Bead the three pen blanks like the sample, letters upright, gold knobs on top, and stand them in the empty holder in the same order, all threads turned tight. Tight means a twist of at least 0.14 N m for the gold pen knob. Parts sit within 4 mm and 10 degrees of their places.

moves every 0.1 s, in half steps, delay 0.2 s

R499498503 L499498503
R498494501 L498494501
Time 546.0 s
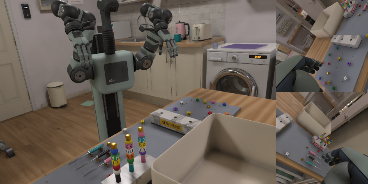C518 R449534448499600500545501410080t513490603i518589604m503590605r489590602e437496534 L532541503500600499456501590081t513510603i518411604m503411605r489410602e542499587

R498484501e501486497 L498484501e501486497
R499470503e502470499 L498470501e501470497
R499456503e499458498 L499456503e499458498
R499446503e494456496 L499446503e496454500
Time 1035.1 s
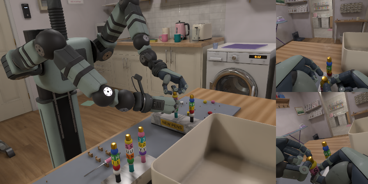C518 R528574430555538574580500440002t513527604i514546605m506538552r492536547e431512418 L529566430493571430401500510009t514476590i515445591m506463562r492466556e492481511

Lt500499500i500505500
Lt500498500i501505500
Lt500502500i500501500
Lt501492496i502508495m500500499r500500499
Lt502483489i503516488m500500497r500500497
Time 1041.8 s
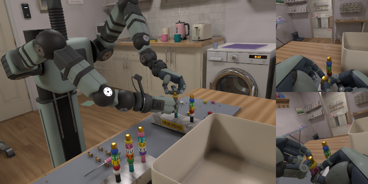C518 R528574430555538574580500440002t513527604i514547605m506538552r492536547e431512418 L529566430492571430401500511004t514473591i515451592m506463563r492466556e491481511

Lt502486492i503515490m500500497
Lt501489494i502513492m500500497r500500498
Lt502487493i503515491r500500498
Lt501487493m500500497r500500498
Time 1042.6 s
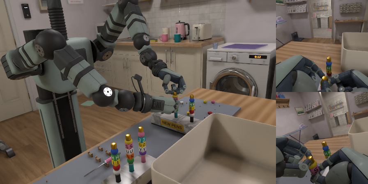C518 R528574430555538574580500440002t513527604i514547605m506538552r492536547e431512418 L529566430491571430401500513002t514472590i515451592m506463556r492466551e491481511

L498498496498554501500t501489494i502513493m500499498r500499498
R500498504 L497496495498556501500t501486492i501514491
L496496495500558500500t502484491i501516490
L494498496500558500500t502482489i503517489r500499499
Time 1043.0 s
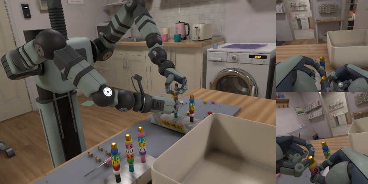C518 R528574430555538574580500440002t514527604i514547605m506538552r492536547e431512418 L529566429469571436410499543002t515472590i518452591m506463554r492466548e500485519

L494498496498558501500t502479487i504518488
L493498495498558501500t502477484i505520485
L490498494498556501500i505521485r500499500
L488498494498556501500t501477482
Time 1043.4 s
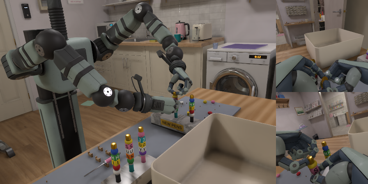C518 R528575430556538574580500440002t514527604i514546605m506538552r492536547e431512418 L529566429446571454435500576003t517473591i516452591m506462553r492465547e508494521

R502496504 L487496495500554500500i505520486
L487496495501548502500
L488498497501534502500
R501498502 L493500499500516500500
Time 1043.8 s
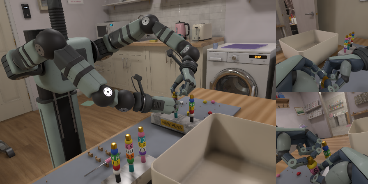C518 R528575430555538574580500440003t514526604i514546605m506538552r492536547e431512418 L528566430433571478469501595002t520473591i516453590m506462553r492464547e514508517

Lt498487492i502512493
Lt499499500i500501500
R498496501 L493500499t500501500i500499500
L495500498
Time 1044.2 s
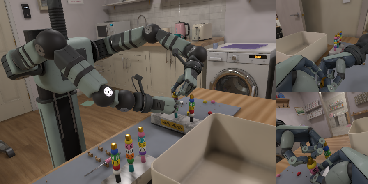C518 R528575430555538574580500440003t514526604i514546605m506538552r492536547e431512418 L528566430431571489485501599001t520471591i516453590m506462553r492464547e516517514

R498498501 L495498498501488502500t500501499i500499500
R496498502 L496494500501464502500i500499500
L495492504500440500500t500505499i499495500
L495492507502422499500t497508500i499492500m500501504r500501504
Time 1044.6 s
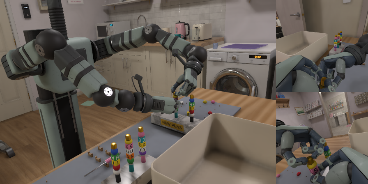C518 R529575430555538574580500440002t514527604i514546605m506538552r492536547e431512418 L528566430431571487482500598003t520473591i516452590m506462553r492464547e516515514

L497496508502412499500t496508501i499490501m500500505r500502505e444400513
L496500506502404499500t495505500i499493501m500500505r500502506
L495504507504396498500t497499500i500499501m500500505r500501504
L492504506501404497500t498497500m500501504r500501503
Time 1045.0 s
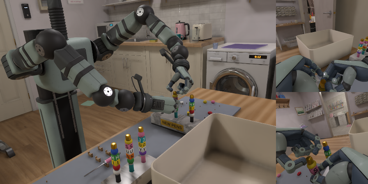C518 R528574431555538574580500440002t514527604i514546605m506538552r492536547e431512418 L528564429446570454435500576013t518480590i515445591m506463556r492465550e507492520

L493502503500424496500m500501504r500500502
L494502501499454498500
L497500499500480500500
hold
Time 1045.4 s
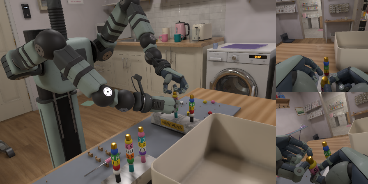C518 R528574430555538574580500440002t514527604i514546605m506538552r492536547e431512418 L529565430486571431402500519013t515479591i515443592m506464561r492466555e491480511

L497500499500500500500
hold
hold
hold
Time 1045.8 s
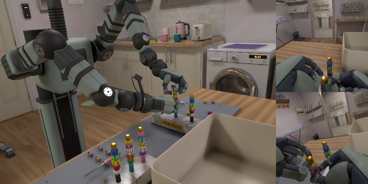C518 R528574430555538574580500440002t514527604i514546605m506538552r492536547e431512418 L529566430493571430401500510012t514478591i515444592m506464562r492466555e488480509

hold
Lt500501500i500501500
L499498503t500497500i500504500
Li500505500
Lt500496500i500505500
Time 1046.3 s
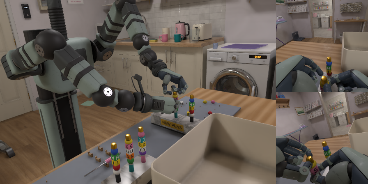C518 R528574430555538574580500440002t514527604i514546605m506538552r492536547e431512418 L529566430492571430401500511012t514478591i515444592m506464562r492466555e488480508

Lt500496500i500505500
Rt506540475 Li501505500
Li501505500
Lt500500499i500502499
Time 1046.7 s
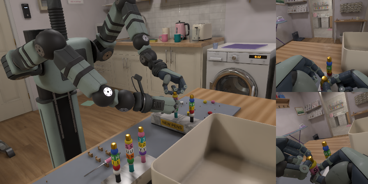C518 R528574430555538574580500440002t514527604i514546605m506538552r492536547e431512418 L529566430492571430401500511005t514474591i515450592m506464562r492466555e488480509

Lt501490494i502510493m500500498r500500499
Lt503481488i504517487m500500497r500500497
Lt503478486i505520484
Lm500500497
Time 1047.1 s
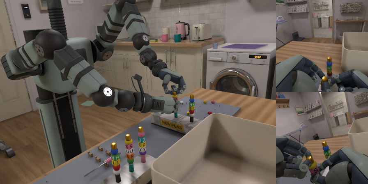C518 R528574430555538574580500440002t513527604i514546605m506538552r492536547e431512418 L529566430492571430401500511003t514473590i515452591m506464561r492466555e488480509

Lt503477485i505522483m500500497r500500498
Lr500500498
Lm500500497r500500498
L498498501500512500500
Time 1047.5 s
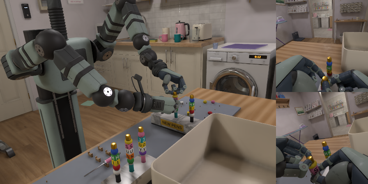C518 R528574430555538574580500440002t513527604i514547605m506538552r492536547e431512418 L529566430492571430401500511002t515473591i515452592m506464558r492466552e488480509

L497498499500528500500t503477484m500500497r500500498
L499500498499542503500
L498498496499552503500
R500498504 L497498495498556501500t503477483m500499499r500499498
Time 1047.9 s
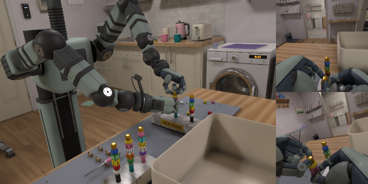C518 R528574430555538574580500440002t513527604i514546605m506538552r492536547e431512418 L529566430484571432403500524002t515473591i516452592m506464555r492466549e491480511

L495498494500558500500
L493496495500558500500
R500498504 L490496494498558501500
L490496494498558501500i505520485m500499499r499499499
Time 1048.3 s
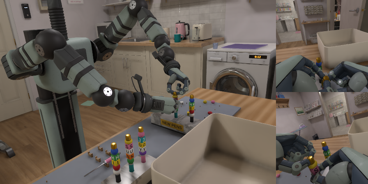C518 R528574430556538574580500440002t513527604i514546605m506538552r492536547e431512418 L529566430458571444420500560002t517473592i516453591m506463553r492465547e502486518

L488496493499558503500
L488494493499558503500t500476481
R502498504 L486494494500558500500
L487494495500554500500
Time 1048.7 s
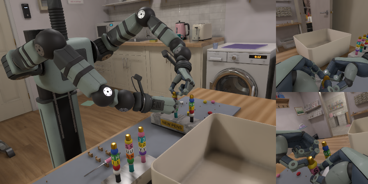C518 R528574430556538574580500440003t513526604i514546605m506538552r492536547e431512418 L529566430439571465450500587003t519473592i516453590m506462552r491464546e510497518

Ri508466476 L487494495500544500500
L488496497500528500500
Lt500479485i504518488
Lt499490495i502508496
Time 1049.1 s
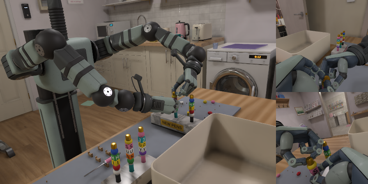C518 R528574430555538574580500440003t514526604i514545605m506538552r492536547e431512418 L528566430431571487482500598003t518473592i516453591m506462552r491464546e515514514

L488496497t499500500i500500501
R501498502 Lt500501500i500499500
L489496496
Lt500501500i499499499
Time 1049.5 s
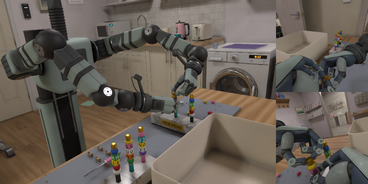C518 R528574430555538574580500440003t513526604i514545605m506538552r492536547e431512418 L528566430431571489485500599004t518473592i517453592m506462552r491464546e516517513

Lt500503500i499498500
Lt500505499i499494500m500501502r500501502
Lt498508498i499490500m500501505r500501504
Lt497507499i499490500r500500505
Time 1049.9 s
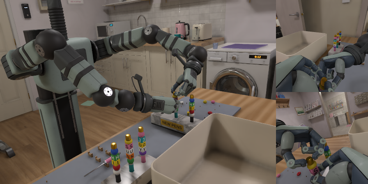C518 R529574430555538574580500440003t513526604i514546605m506538552r492536547e431512418 L528566430430571489485500599007t518476592i515451591m506462552r491464546e516517513

Lt497503499m500500505r501501505
Lt498500500m499500505r501501504
Li500501500m499501505r501501504
L496498502t499496500i500503500
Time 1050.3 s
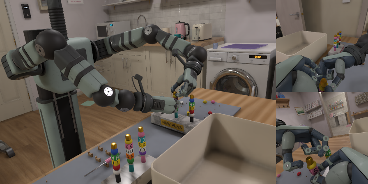C518 R529574431555538574580500440003t513526604i514546605m506538552r492536547e431512418 L528566430430571489485500599018t515483590i514440591m506463558r491465552e516517512

R496498500 L499498503t500495499i501504499m500500501
Lt499500500i500500501m500500501
Lt500498500i500501500
Lt501494498i501507498m500500499r500500499
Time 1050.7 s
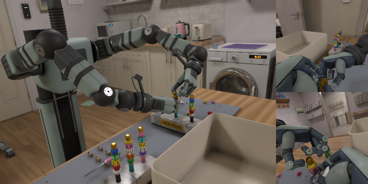C518 R528574430555538574580500440003t513526604i514546605m506538552r492536547e431512418 L528566430430571489485500599013t514479590i515443591m505464562r492466555e516517513

Lt500501500i500501500m501500500r499500500
Lt500500501
L496498502t500502501m500500501r500500501
hold
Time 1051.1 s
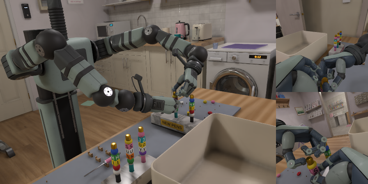C518 R528574430555538574580500440003t513526604i514546605m506538552r492536547e431512418 L528566430430571489485500599010t514477590i515446591m505464562r492466555e516518513

hold
R500498500
Rt503527488i504477488
R500498500t501505499i501496499
Rt500499500i500501500
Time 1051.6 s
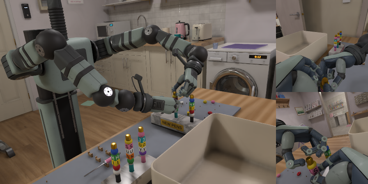C518 R529574430555538574580500440003t513526604i514546605m506538552r492536547e431512418 L528566430430571489485500599012t514478590i515444591m505464563r492466556e516518513

R498498501
Rt500499499i500500499
Ri500500499
Rt500497499i499503499
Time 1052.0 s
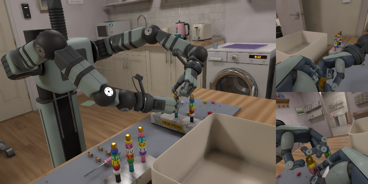C518 R529574430555538574580500440006t513524604i514548606m506538552r492536547e431513418 L528566430430571489485500599012t514478590i515444591m505464563r492466556e516518513

Rt500494500i499509499m500500502r500499503
Rt500492501i499513500m500499506r500499504
Rt500495501i499510501m500499504r500499504
Rt500499501i500505501m500499506r500499505
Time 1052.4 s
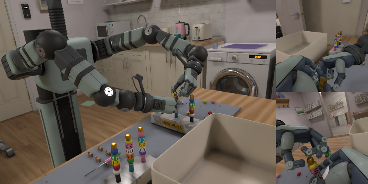C518 R529574430555538574580500440010t513522603i513551605m506538553r492536548e431513418 L528566430430571489485500599012t514478590i515444591m505464563r492466556e516518513

Rm500500505r500499504
Rr500499504
Rm500500503
hold
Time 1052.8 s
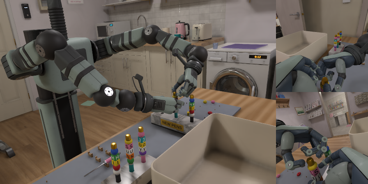C518 R529574430555538574580500440019t513517605i513561605m506536559r492534554e431513418 L528566430430571489485500599012t514478590i515444591m505464563r492466556e516518513

hold
R492502502
R489506501t500502500i500498500
Rt500506500i500495500
Ri500495500
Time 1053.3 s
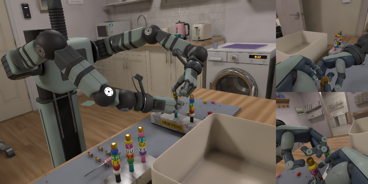C518 R529575430555538574580500440018t513518605i513561605m506536562r492534556e431513418 L528566430430571489485500599012t514478590i515444591m505464563r492466556e516518513

Rt500505500i500495500
Rt500505500i500495500
Rt500504500i500495500
Rt499505500i500494500
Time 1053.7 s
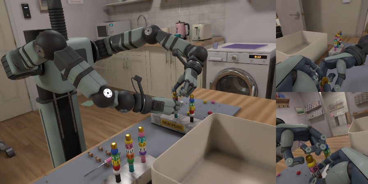C518 R528575430555538574580500440010t513523605i513556606m506536562r492534556e431513418 L528566430430571489485500599012t514478590i515444591m505464563r492466556e516518513

Rt500505500i501494500
Rt500502500
Rt501507498i501493498m500500499r500500499
Rt501513495i502487495m500500497r500500497
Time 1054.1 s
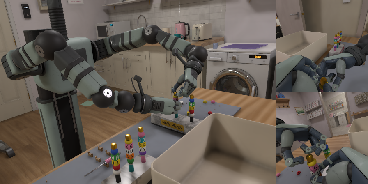C518 R528575430555538574580500440004t513527605i513551606m506536562r492534556e431513418 L528566430430571489485500599012t514478590i515444591m505464563r492466556e516518513

Rt502518493i503483493
Ri503484493m500500497
Rt502519493i503482493m500500497r500500498
Rr500500498
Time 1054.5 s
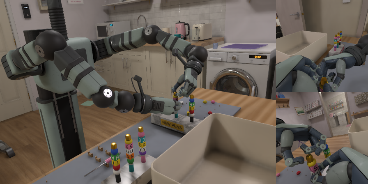C518 R528575430555538574580500440002t513528605i514550606m506537560r492534553e431513418 L528566430430571489485500599012t514478590i515444591m505464563r492466556e516518513

Ri499482492m500500497r500500498
hold
R500498500t501518493i494482491m500500497r500500498
R501500502t505518494i501482493r500500498
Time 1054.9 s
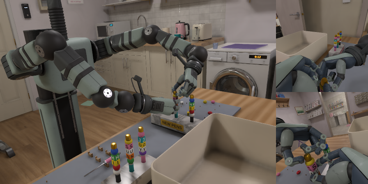C518 R528576430555538574580500440001t515528605i523549606m506537557r492534551e431513418 L528566430430571489485500599012t514478590i515444591m505464563r492466556e516518513

hold
Ri502483493m500501498r500501498
hold
hold
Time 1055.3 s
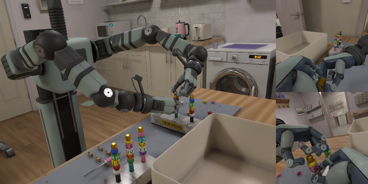C518 R528575430555538574580500440002t512528605i514549606m506537554r492534549e431513418 L528566430430571489485500599012t514478590i515444591m505464563r492466556e516518513

Ri497482492r500501499
Rt503521492i496481491
Rt505532484i498471482m500500501 L497498504t500496500i500504500
Rt507541474i502463472 L501500506t500495500i500505500
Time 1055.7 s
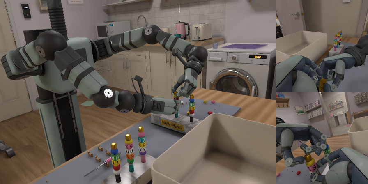C518 R528576430555538574580500440002t515528605i522548606m506538553r492535548e431513418 L528566430430571489485500599012t514478590i515444591m505464563r492466556e516518513

Ri507463474 L501500506
Li500505500
Rt509541474m500500499r500501500 L496500502i500505500
Lt500499500i500501500
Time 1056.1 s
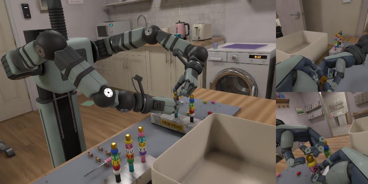C518 R529575430555538574580500440001t513529605i514548605m506538553r492536547e431513418 L529566431430571489485500599006t514474590i515448592m505464563r492466556e516518513

L494498501500488500500t500498500i500499500
L495498503500470500500t500500499i500503498
L495496503500454500500t501491495i502512494m500500498r500500498
L495498504500440500500t502483489i504520487m500500497
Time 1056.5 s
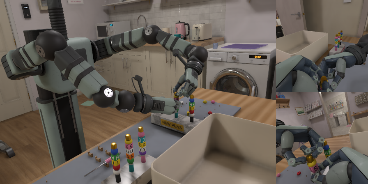C518 R529575431555538574580500440001t513529605i514548605m506538553r492536547e431513418 L529566430431571487482500598004t514473591i515449592m505464563r492466556e516516514

L498498505500434500500t503479486i505521484r500500497
L498498505502432499500t504480487m500500497
L498500505501432497500t505479487i505522483m500500497r500500498
L497500504501432497500i505523482r500500498
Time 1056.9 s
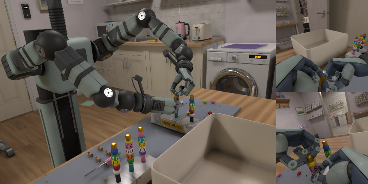C518 R528575431555538574580500440001t513529605i514548605m506538553r492536547e432513418 L529566430441570460444500583002t513471589i516451592m505464560r492466554e509497518

L497502504502432499500t506480488i505523481m500500497r500500498
L497502504502432499500r500500498
L499502503501438497500
L499502503501448497500t508483492i504521483m500500498r500500498
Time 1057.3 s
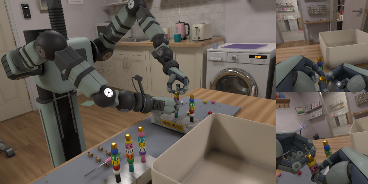C518 R529575431555537575581500441001t512530604i514549606m506538553r492536547e432513418 L529566430467570437411499547000t511470588i516451593m505464557r492466551e499484517

L502502504499466498500t504492497i501511493m500500499r500500499
Lt501501501i500499500m500500501r500500501
L504502505500496500500
Lt500501500
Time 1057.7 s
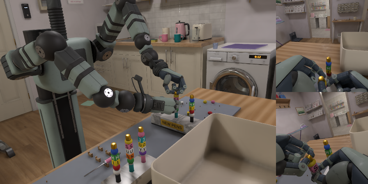C518 R528575431555537575581500441001t512530604i514549606m506538553r492536547e432514418 L529566430491571430401500512000t509469587i515451594m505464554r492466549e488480508

Li501499499
Lt500502500i500498500
Lt500506501i499494499m500500501r500500501
Lt501510502i498491499m500500503r500500503
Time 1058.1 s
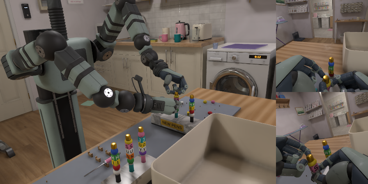C518 R528575431555537574580500440001t513530604i514549606m506538553r492536547e432513418 L530566431493571430401500511002t510471588i516450593m505464556r492466551e488480508

Lt503508502m500500505r500500504
Lt503504502i499496499
Lt503501501m500500503
Lt502500501m500500502r500500501
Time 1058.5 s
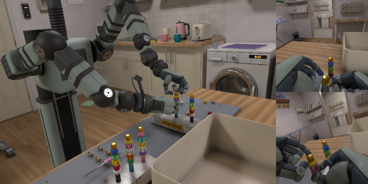C518 R528575430555537574580500440001t513530604i514549606m506538553r492536547e432513418 L530566430493571430401500511014t511479589i514442592m505464559r492466553e488480508

hold
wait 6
L500498500500514500500
L501496497501534502500
L505498496501560502500
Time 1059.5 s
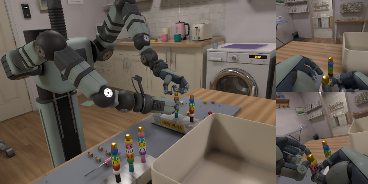C518 R528575430555537574580500440001t513530604i514549606m506538553r492536547e432513418 L530566430492571430401500511015t514480591i514441592m505464562r492466555e488480508

Rt510539474 L504498494498580501500
L503498496498592501500
L501496497498596501500t500498500i500502500
L498496496498592501500t500498499i500503499
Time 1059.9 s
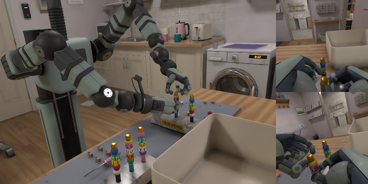C518 R528575430555538574580500440001t513530604i514549606m506538553r492536547e431513418 L530566429466571438412499548015t514480591i514441592m505464562r492466555e500485516

L496498495498584501500t501492497i501508497m500500498r500500499e558618481
L496500497500568500500t500499499i500502499m500499500r500500501
L500500500500550500500t501494498i501506498m500500499r500500499e530606479
L496500502500530500500t500503502i500500502m500500501r500500501
